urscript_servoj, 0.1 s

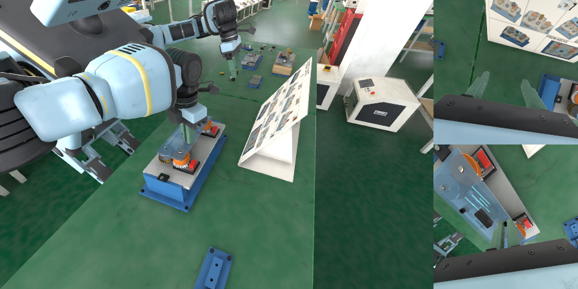R joints 141 26 -99 106 -73 85 10, 460 -80 153, 0 0 -100, 93 -37 0, 8. L joints 121 68 -67 121 -93 98 53, 478 328 197, 31 0 -95, 1 -100 0, 68. Torso joints 348. Base. Camera 683 -446 533, -25 68 -69, 93 36 2
servoj([2.4610, 0.4615, -1.7330, 1.8581, -1.2709, 1.4842, 0.1685]) # right
rq_move(237) # right
servoj([2.1050, 1.1822, -1.1742, 2.1177, -1.6272, 1.7136, 0.9222]) # left
rq_move(97) # left
set_torso([0.348])
set_base([0.000, 0.000, 0.0000])

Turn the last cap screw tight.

servoj([2.5058, 0.4521, -1.7870, 1.8573, -1.2389, 1.4394, 0.6489]) # right
rq_move(255) # right
servoj([2.1040, 1.1832, -1.1745, 2.1173, -1.6275, 1.7124, 0.9208]) # left
